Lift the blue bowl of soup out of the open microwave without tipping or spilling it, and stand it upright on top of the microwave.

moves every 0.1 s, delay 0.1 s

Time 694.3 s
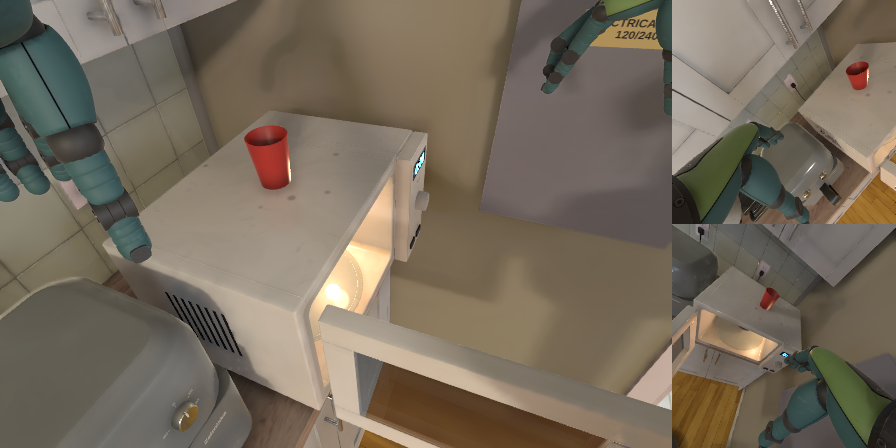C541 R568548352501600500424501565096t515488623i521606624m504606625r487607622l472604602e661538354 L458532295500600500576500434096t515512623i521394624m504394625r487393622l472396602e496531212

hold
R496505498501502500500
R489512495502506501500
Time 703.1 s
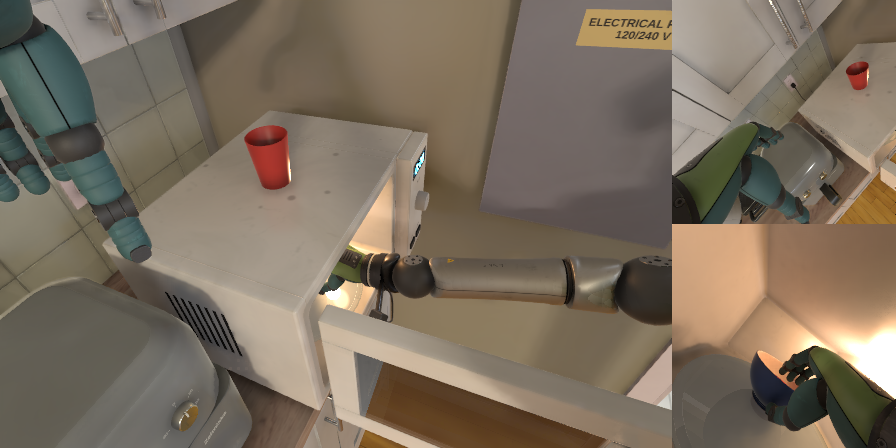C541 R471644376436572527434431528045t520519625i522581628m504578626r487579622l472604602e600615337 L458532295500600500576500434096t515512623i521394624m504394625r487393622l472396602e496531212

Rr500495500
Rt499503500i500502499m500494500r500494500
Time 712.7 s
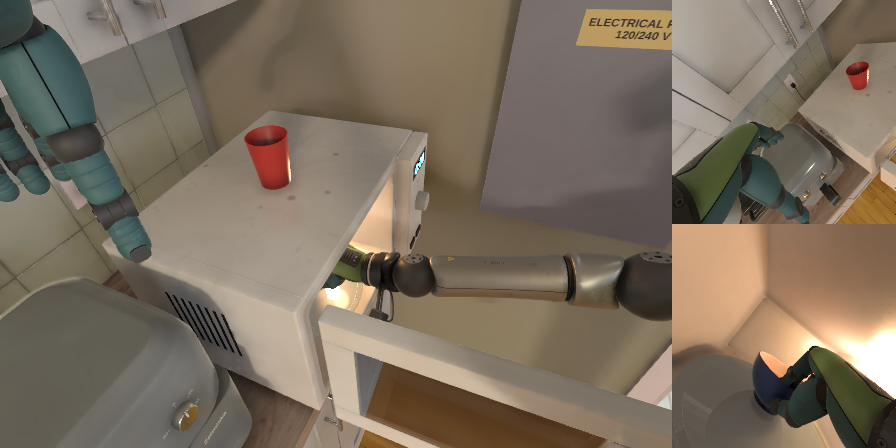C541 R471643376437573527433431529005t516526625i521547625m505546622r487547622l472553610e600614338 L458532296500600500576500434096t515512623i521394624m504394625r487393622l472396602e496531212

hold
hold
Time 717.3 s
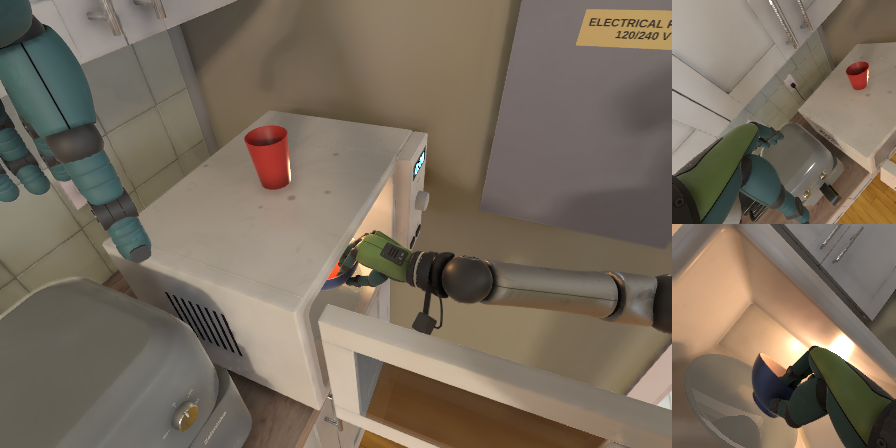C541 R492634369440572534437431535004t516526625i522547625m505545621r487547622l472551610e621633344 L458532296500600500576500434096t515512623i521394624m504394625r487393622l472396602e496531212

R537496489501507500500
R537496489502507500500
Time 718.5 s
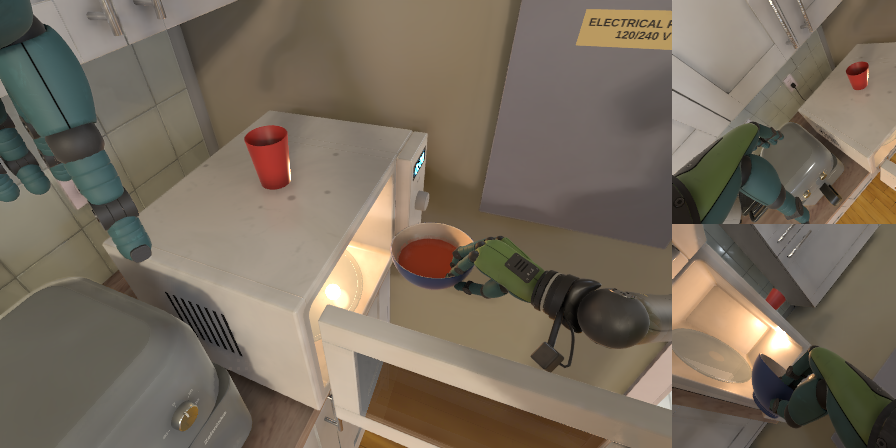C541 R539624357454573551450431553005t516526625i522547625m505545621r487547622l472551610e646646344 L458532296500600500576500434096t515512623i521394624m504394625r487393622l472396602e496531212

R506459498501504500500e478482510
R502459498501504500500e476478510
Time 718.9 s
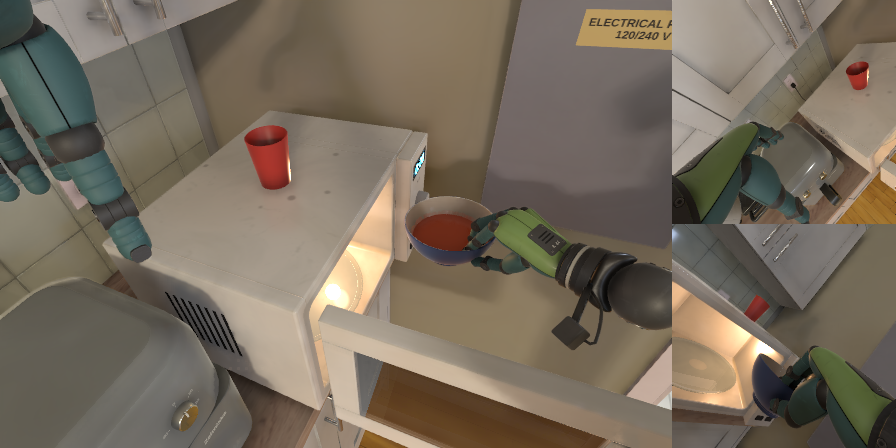C541 R542608357458573555453431556004t516526625i522547625m505545621r487547622l472551610e637639347 L458532296500600500576500434096t515512623i521394624m504394625r487393622l472396602e496531212

R498459499502503500500e475475507
R498459500502503500500e477473507
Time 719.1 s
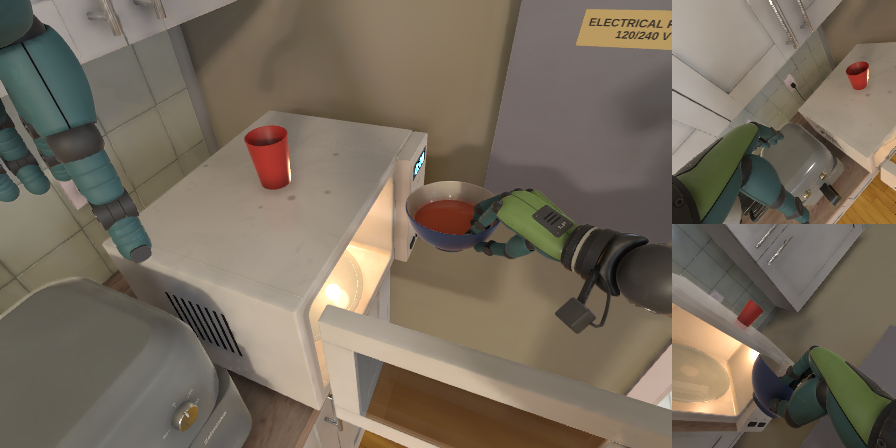C541 R542600357460573555454432557004t516526625i522547625m505545621r487547622l472551610e632635349 L458532296500600500576500434096t515512623i521394624m504394625r487393622l472396602e496531212

R497459501502503500500e481466511
R494461505502502501500e488456517
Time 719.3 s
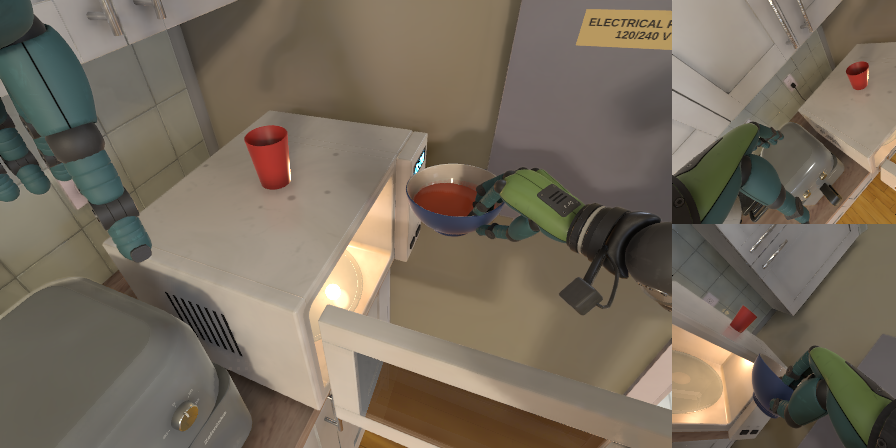C541 R541591357461573557455431558004t516526625i522547625m505545621r487547622l472551610e626629350 L458532296500600500576500434096t515512623i521394624m504394625r487393622l472396602e496531212

R489463509501502501500e493452518
R484470515501502501500e494458513
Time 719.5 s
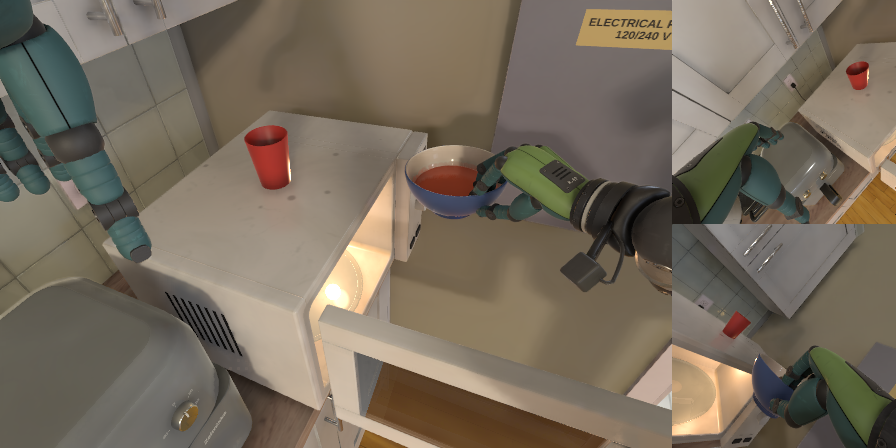C541 R540583358462572558457431558004t516527625i522547625m505545621r487547622l472551610e623620353 L458532296500600500576500434096t515512623i521394624m504394625r487393622l472396602e496531212

R479476519e496463509
R476485523502501500500e498470507
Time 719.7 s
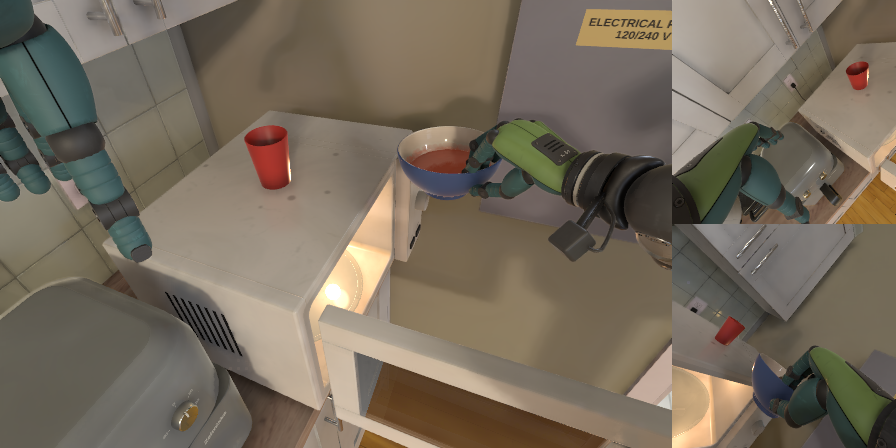C541 R536576361463573558458431559004t516527625i522547625m505545621r487547622l472551610e622610356 L458532296499600500576500434096t515512623i521394624m504394625r487393622l472396602e496531212

R474491526e500473505
R473496527e498481502
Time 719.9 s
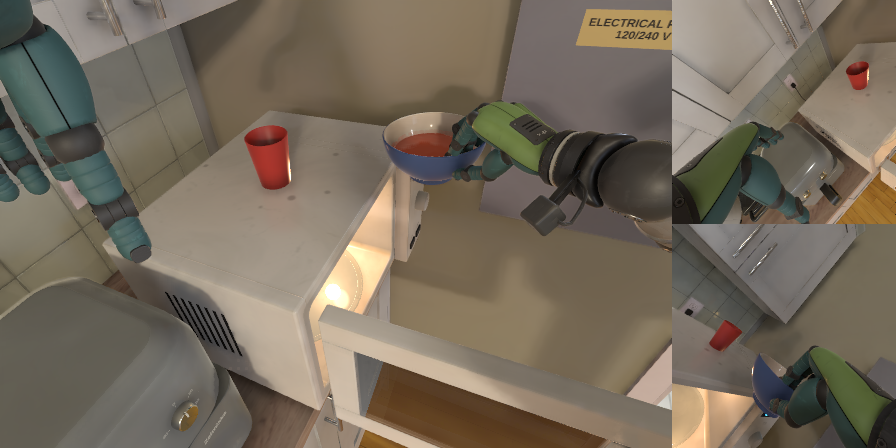C541 R531573365464573559458431559004t516527625i522547624m505545621r487547622l472551610e621603357 L458532296499600500576500434096t515512623i521394624m504394625r487393622l472396602e496531212

R473499527e497483501
R472501527501499501500e498478502
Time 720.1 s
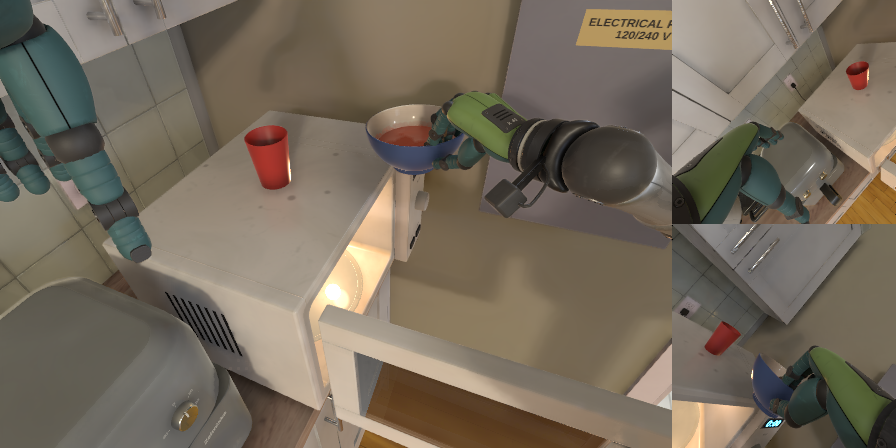C541 R525572371465573559458431559004t516527625i522547624m505545621r487547622l473551610e620599358 L458532296499600500576500434096t515512623i521394624m504394625r487393622l472396602e496531212

R473501527e498473501
R473501527e496472499
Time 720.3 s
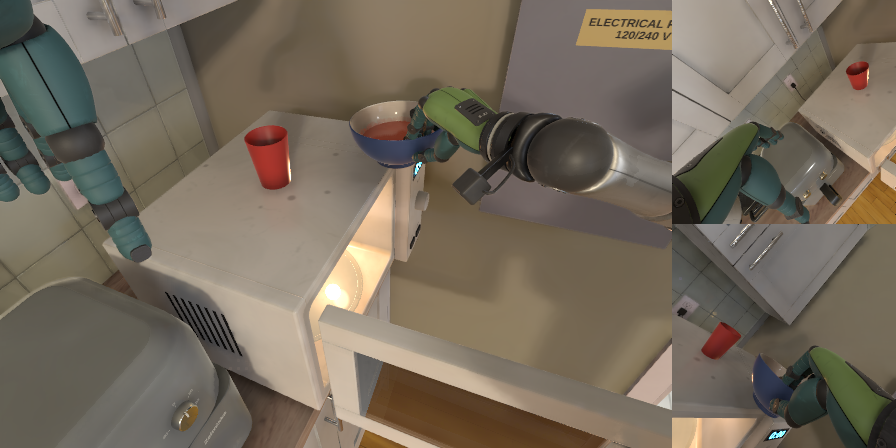C541 R519573377464573558458432560004t516526625i522547625m505545621r487547622l473551610e620594358 L458532296499600500576500434096t515512623i521394624m504394625r487393622l472396602e496531212

R473501526502499501500e493472497
R474500525e491472494
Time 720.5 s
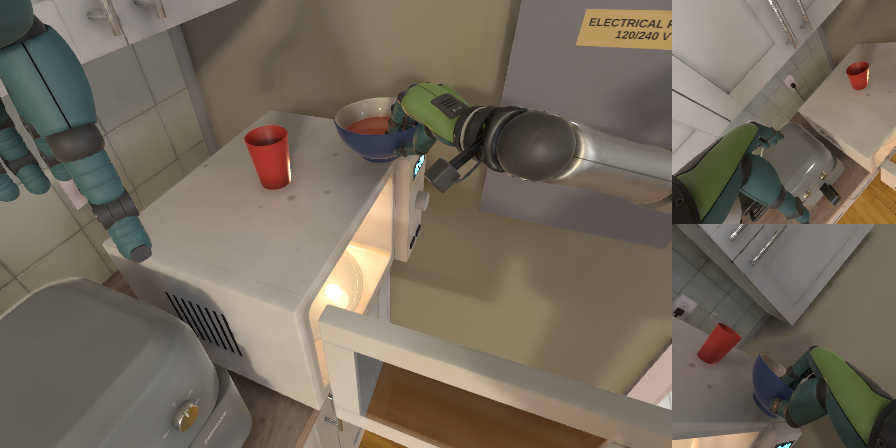C541 R513574383464573558458432560004t516526625i522547625m505545621r487547622l473551610e619588358 L458532296499600500576500434096t515512623i521394624m504394625r487393622l472396602e496531212

R477500523e489475492
R479502520e488480491
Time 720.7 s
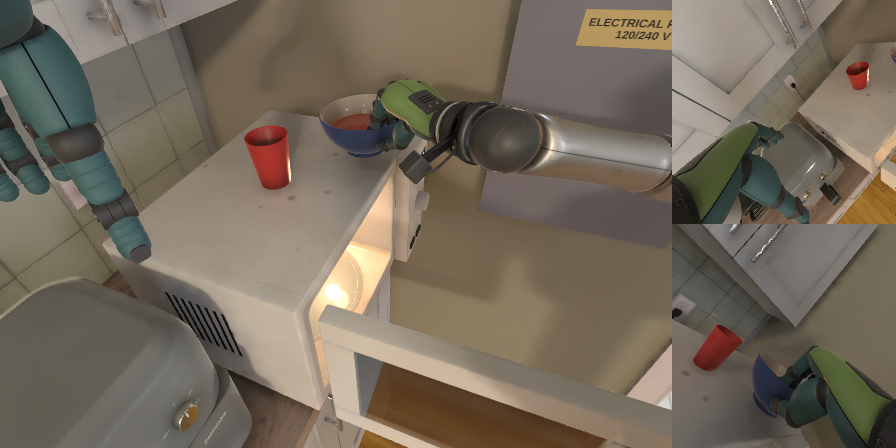C541 R507574388464573558458431559004t516526625i522547625m505545621r487547622l473551610e617582356 L458532296499600500576500434096t515512623i521394624m504394625r487393622l472396602e496531212

R483504516e489485491
R488508511e493490494
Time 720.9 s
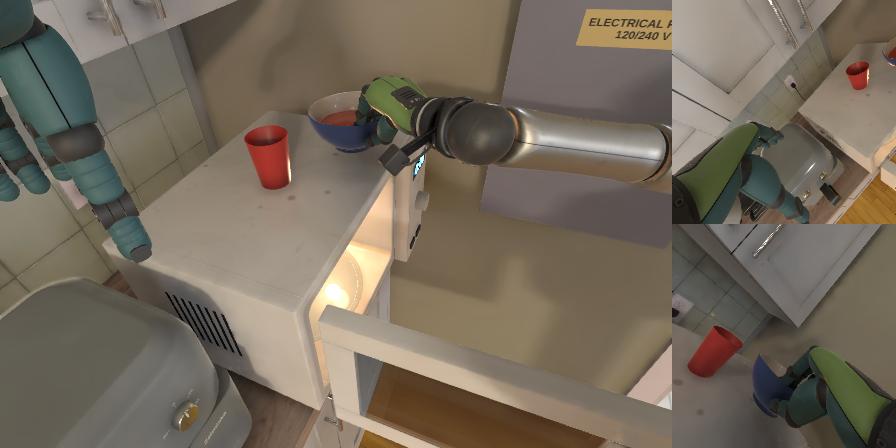C541 R502575393464573558458431559004t516527625i522547625m505545621r487547622l473551610e614577354 L458532296499600500576500434096t515512623i521394624m504394625r487393622l472396602e496531212

R493510506e496493496
R496510502e499496498
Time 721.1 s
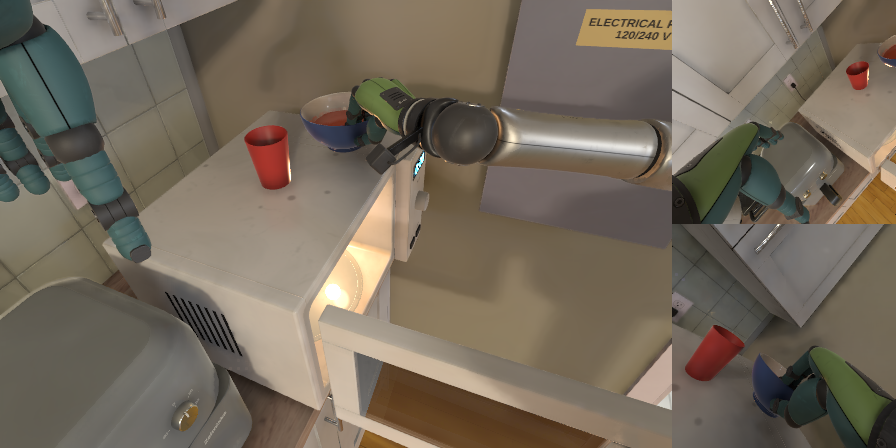C541 R499576396463573558458431559004t516527625i522547625m505545621r487547622l473551610e612575353 L458532296500600500576500434096t515512623i521394624m504394625r487393622l472396602e496531212

R498508501e500497499
Re501498500
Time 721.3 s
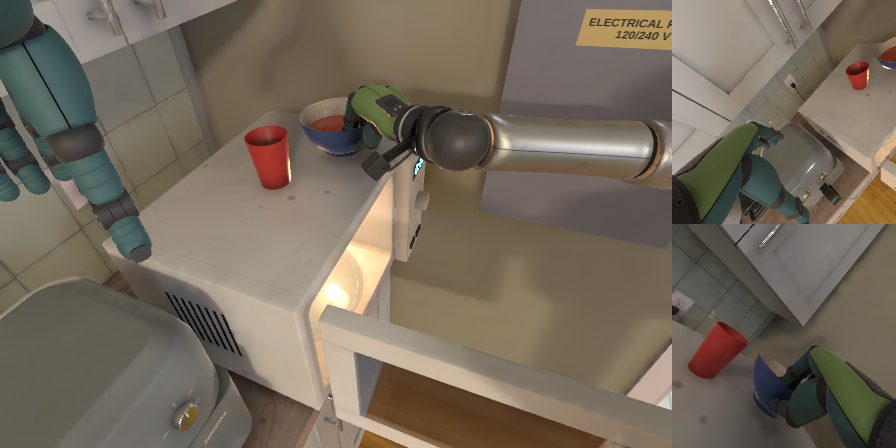C541 R498579396463572558458431559004t516526625i522547625m505545621r487547622l473551610e612574352 L458532296500600500576500434096t515512623i521394624m504394625r487393622l472396602e496531212

hold
hold
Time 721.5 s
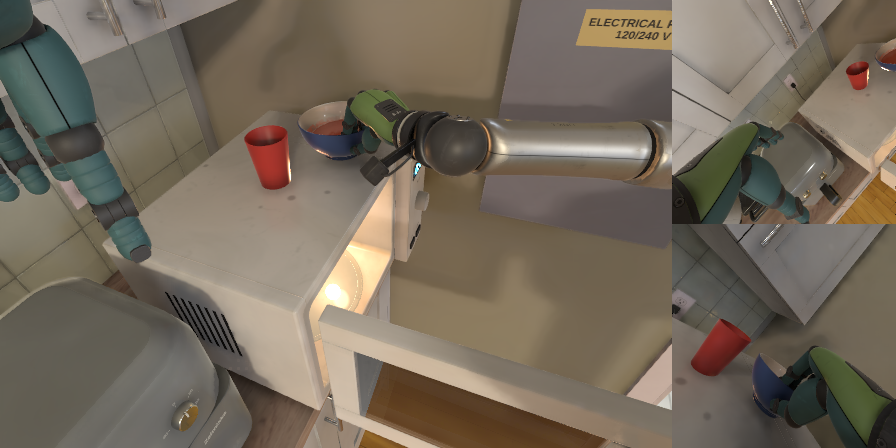C541 R497580396463572558458431559004t516526625i522547625m505545621r487547622l473551610e612573352 L458532296500600500576500434096t515512623i521394624m504394625r487393622l472396602e496531212

hold
R500500499
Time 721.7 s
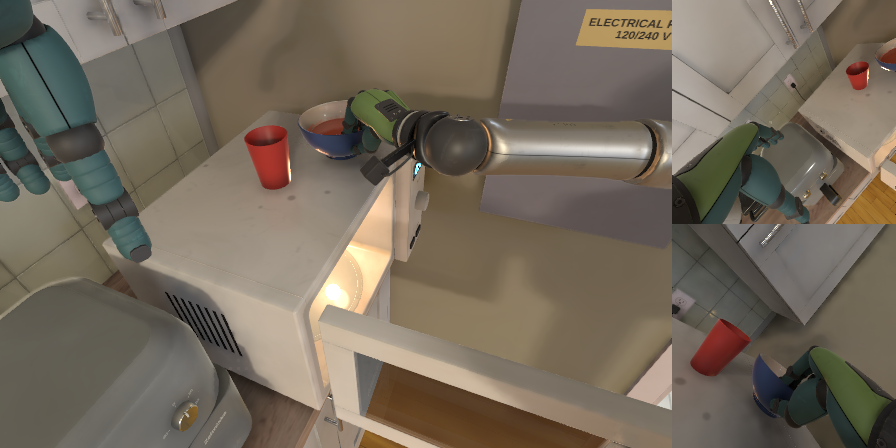C541 R497580396463572558458431559004t516526625i522547625m505545621r487547622l473551610e612573352 L458532296500600500576500434096t515512623i521394624m504394625r487393622l472396602e496531212

R500502499
R500503499
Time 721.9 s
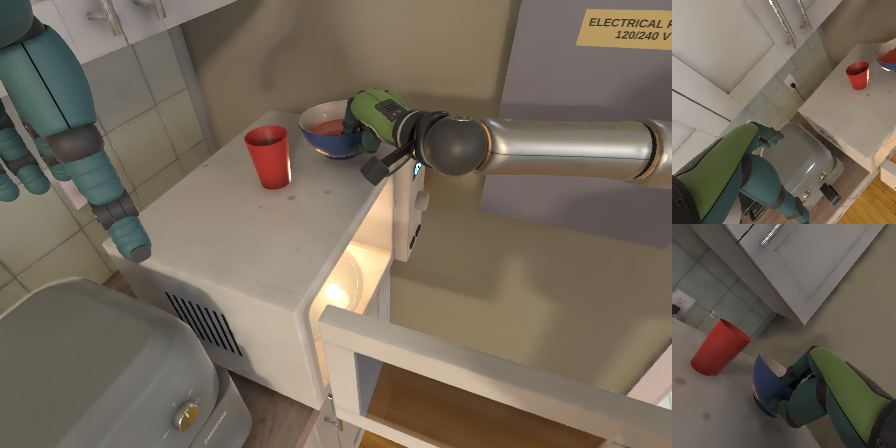C541 R497580396463572558458431559004t516527625i522547625m505545621r487547622l473551610e612574352 L458532296500600500576500434096t515512623i521394624m504394625r487393622l472396602e496531212

R501502500
R501502500
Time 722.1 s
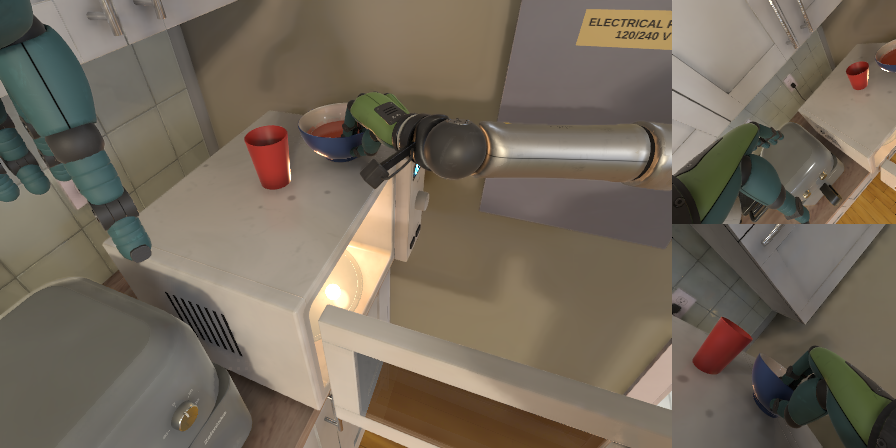C541 R497582396463572558458431559004t516527625i522547625m505545621r487547622l473551610e612574352 L458532296500600500576500434096t515512623i521394624m504394625r487393622l472396602e496531212

R500503499
R500503498
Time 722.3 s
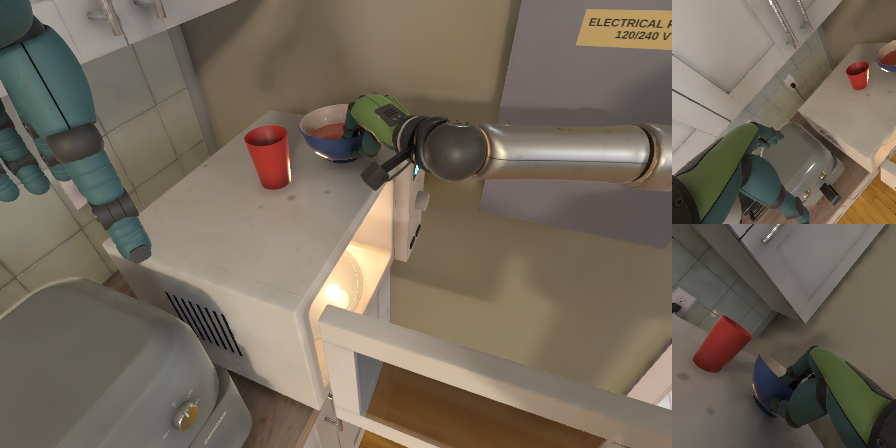C541 R498582397463572559458431559004t516527625i522547625m505545621r487547622l473551610e612575352 L458532296500600500576500434096t515512623i521394624m504394625r487393622l472396602e496531212

R500503499
R501503500
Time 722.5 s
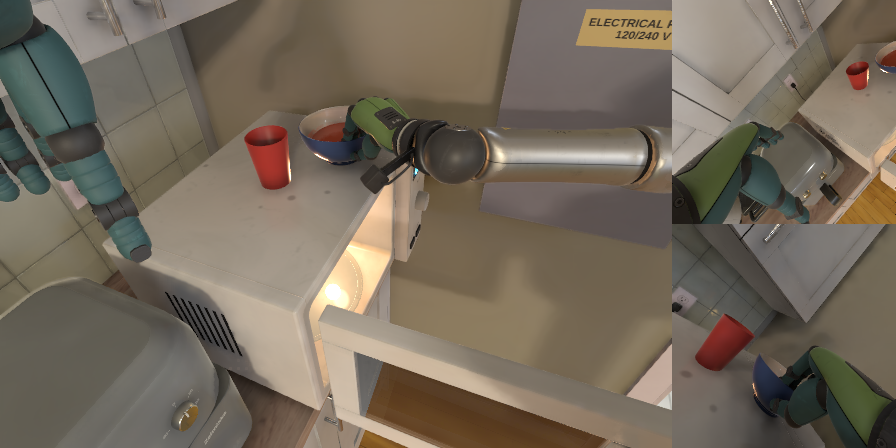C541 R497583396463572558458431559004t516527625i522547624m505545621r487547622l473551610e612575352 L458532296500600500576500434096t515512623i521394624m504394625r487393622l472396602e496531212

R501503500
R500502499
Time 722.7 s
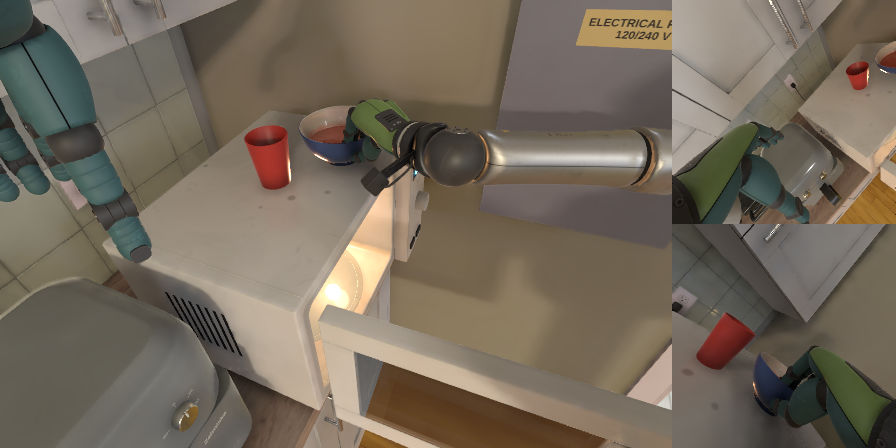C541 R497584396463572559458431559004t516527625i521546624m505545621r487547622l473551610e612576353 L458532296500600500576500434096t515512623i521394624m504394625r487393622l472396602e496531212

R500498499
hold
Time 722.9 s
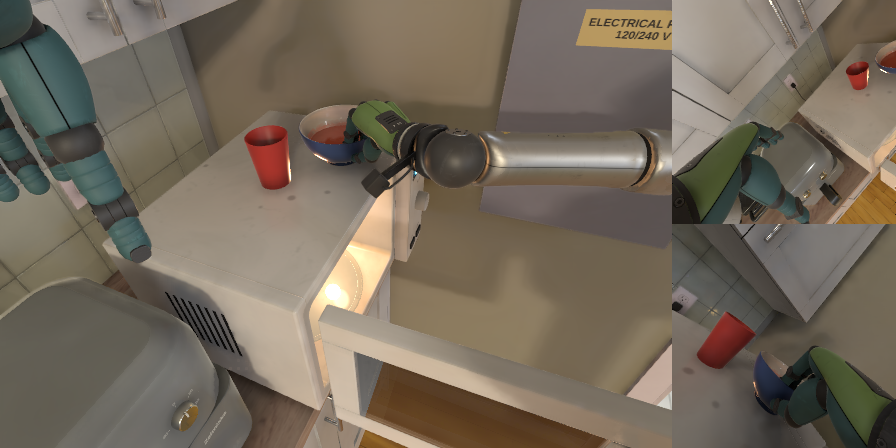C541 R498585396463572559458431558003t516527625i521546624m505545621r487547622l473551610e612576353 L458532296500600500576500434096t515512623i521394624m504394625r487393622l472396602e496531212

hold
hold
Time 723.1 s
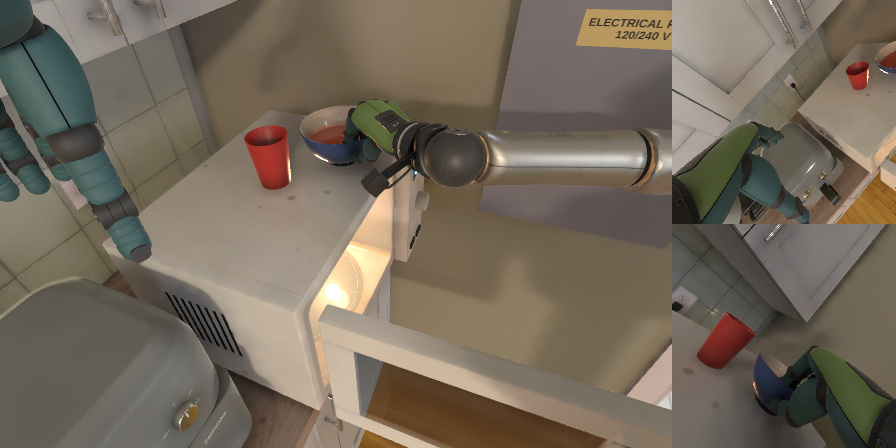C541 R497584396463572559458431559003t516527625i521546624m505545621r487547622l473551610e612576353 L458532296500600500576500434096t515512623i521394624m504394625r487393622l472396602e496531212

hold
hold
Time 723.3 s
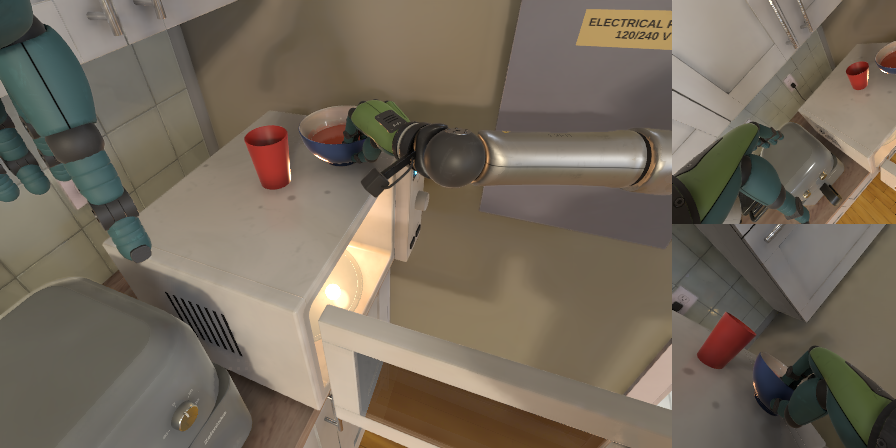C541 R497584396463572559458431559003t516527625i521546624m505545621r487547622l473551610e612576353 L458532296500600500576500434096t515512623i521394624m504394625r487393622l472396602e496531212

R500500500500500500500t500532489i497485493
Rt499515496i499493497l500499500
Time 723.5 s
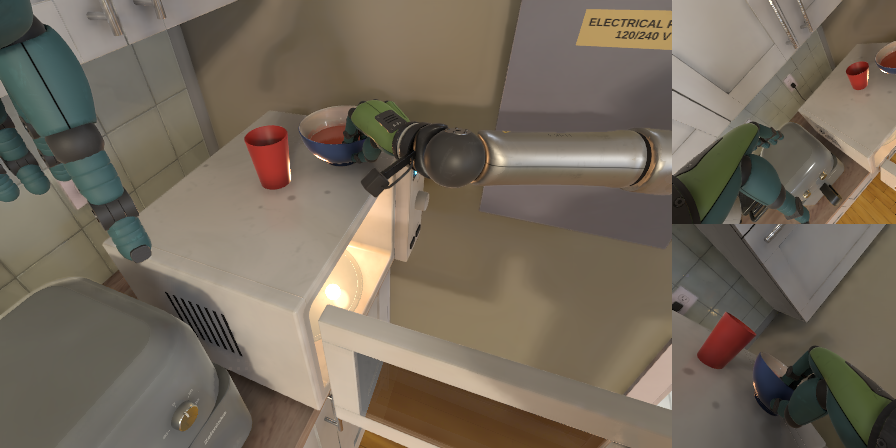C541 R497584396463572559458431559003t516527625i521546624m505545621r487547622l473551610e612576353 L458532296500600500576500434096t515512623i521394624m504394625r487393622l472396602e496531212

Rt500499500i500499500l500501500
Ri500501500m500501500r500501500l500501500
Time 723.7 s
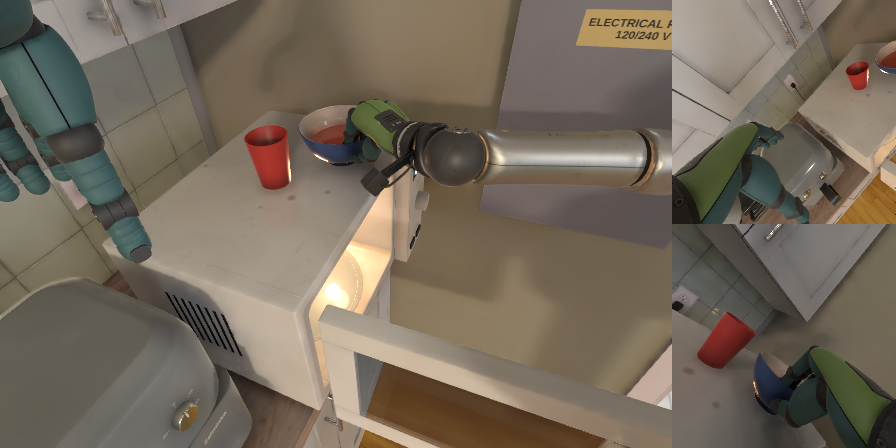C541 R498584396464573558457432559004t516526625i522546624m505545621r487547622l473551610e612576353 L458532296500600500576500434096t515512623i521394624m504394625r487393622l472396602e496531212

Rt500500499i500502500m500502500r500502500l499502500
R500501500500500500500t500500499i500503501m500503500r500503500l499504500
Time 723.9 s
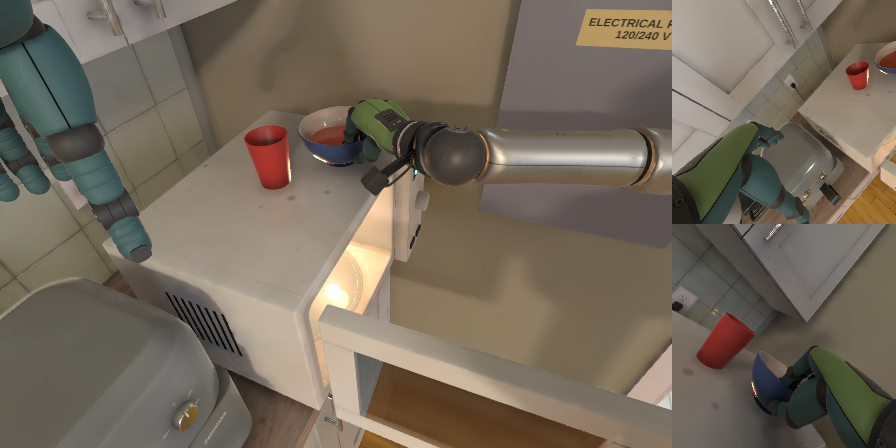C541 R498584396463573558458431559007t516523625i522547624m505545621r487547622l473552610e612576353 L458532296500600500576500434096t515512623i521394624m504394625r487393622l472396602e496531212

Rt500499499i500504500m500505500r500505500l500504500
Rt499496500i501517500m500512502r500512500l500509500
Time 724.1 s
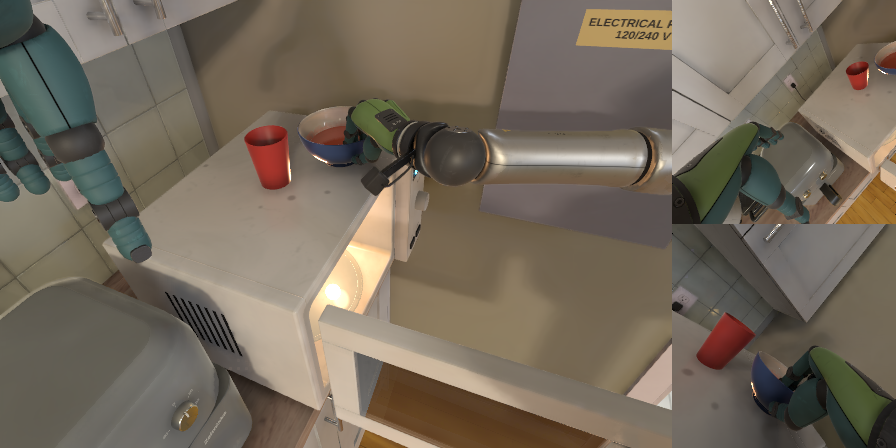C541 R498584396463573558458431559009t516523624i522547624m505547621r487548622l473554610e612576353 L458532296500600500576500434096t515512623i521394624m504394625r487393622l472396602e496531212

R500501500t499491500i500528499m500517503r499521500l498518499
Rt499488500i499527499m500519503r500524501l499517500
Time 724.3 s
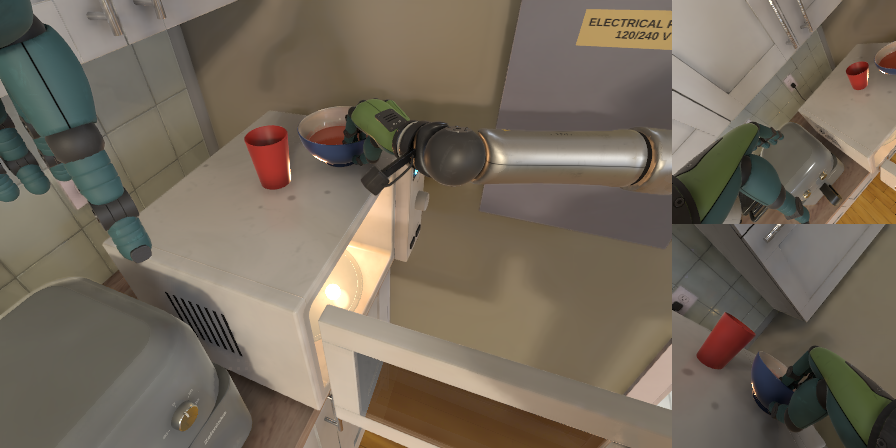C541 R498584396463573558458431559014t516522624i522551626m505551622r487553622l473558610e612576353 L458532295500600500576500434096t515512623i521394624m504394625r487393622l472396602e496531212

Rt500494500m499514502r500517500l501512500
Rt500499500i499506501m499512501l501508499
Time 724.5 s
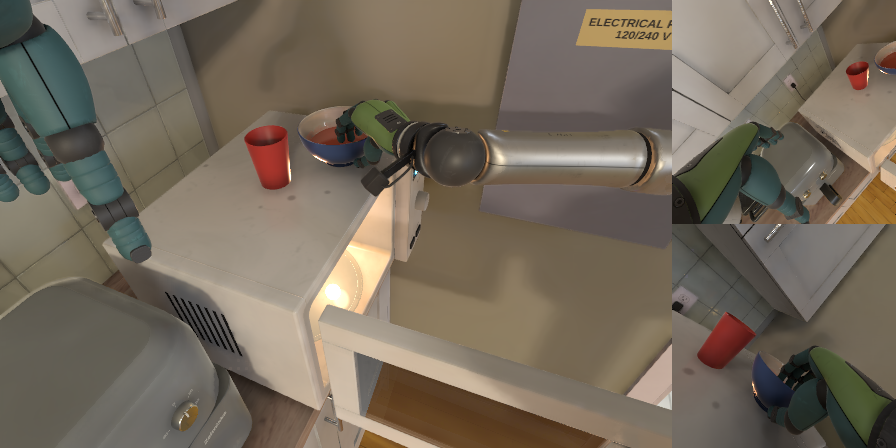C541 R498584396463573558458431559037t515515624i522571624m505564624r487568622l472571610e612576353 L458532295500600500576500434096t515512623i521394624m504394625r487393622l472396602e496531212

Rt500504500i500500501
Rt500505500m500505500
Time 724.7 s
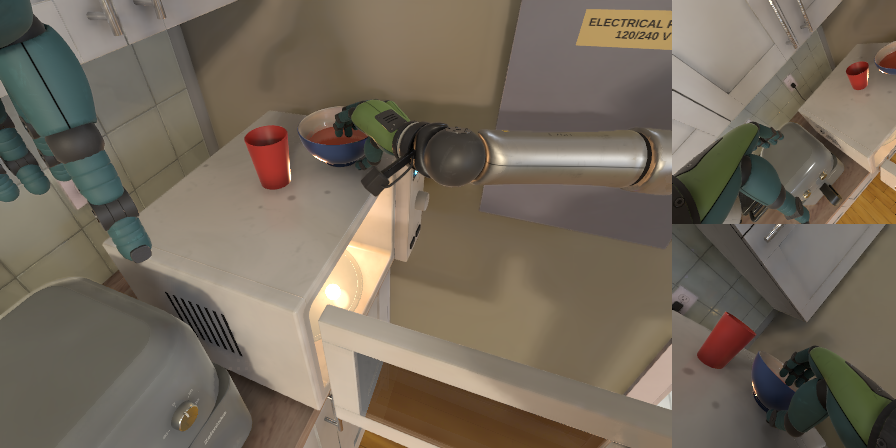C541 R498584396463573558458431559047t515513624i521577625m504571625r487576622l473575610e612576353 L458532295500600500576500434096t515512623i521394624m504394625r487393622l472396602e496531212

hold
hold
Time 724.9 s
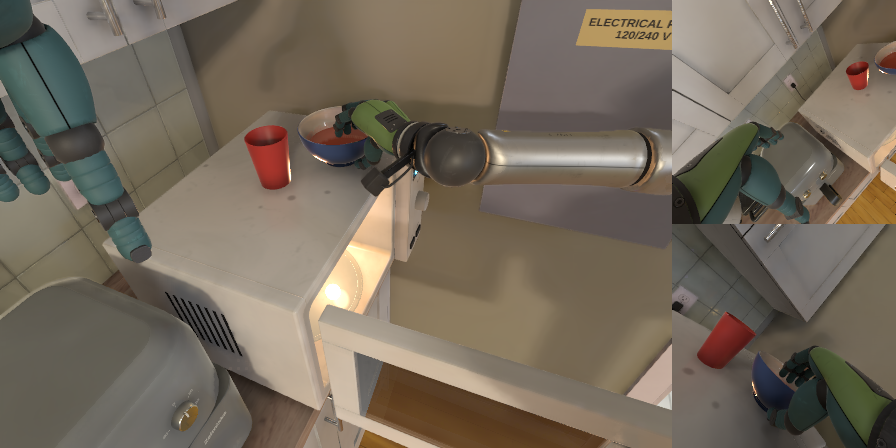C541 R498584396463573558458431559045t515515624i521576626m504575625r487577622l473578609e612576353 L458532295500600500576500434096t515512623i521394624m504394625r487393622l472396602e496531212

hold
hold
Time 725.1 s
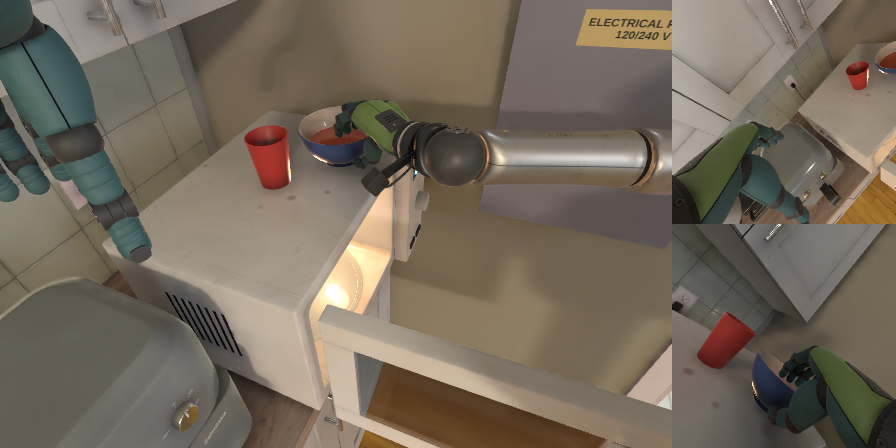C541 R498584396463573558458431559044t515517624i521576626m504576625r487577622l473578609e612576353 L458532295500600500576500434096t515512623i521394624m504394625r487393622l472396602e496531212

R500501500
hold
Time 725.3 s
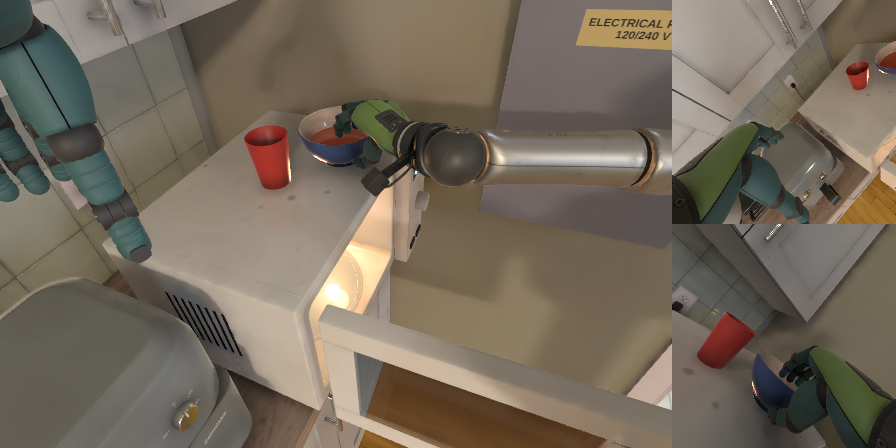C541 R498584396463573558458431559044t515517624i521576626m504576625r487577622l473579609e612576353 L458532295500600500576500434096t515512623i521394624m504394625r487393622l472396602e496531212

hold
hold
